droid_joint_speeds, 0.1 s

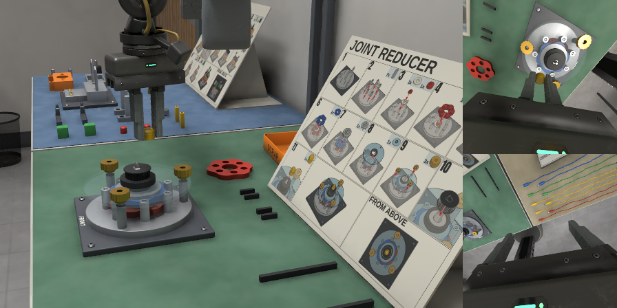R joints 143 32 -131 90 -84 42 134, 517 -350 370, 0 0 -100, 0 -100 0, 110. L joints 116 23 -123 114 -60 13 108, 485 187 136, 0 0 -100, -93 -36 0, 19. Torso joints 746. Base. Camera 480 -656 398, 15 93 -34, 99 -16 1

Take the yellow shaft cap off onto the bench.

[0.00, 0.00, 0.00, 0.00, 0.00, 0.00, 0.00, 0.00, 0.02, 0.29, -0.15, -0.28, -0.05, 0.11, -1.50, 1.00, -0.002, 0.000, 0.000, 0.00]
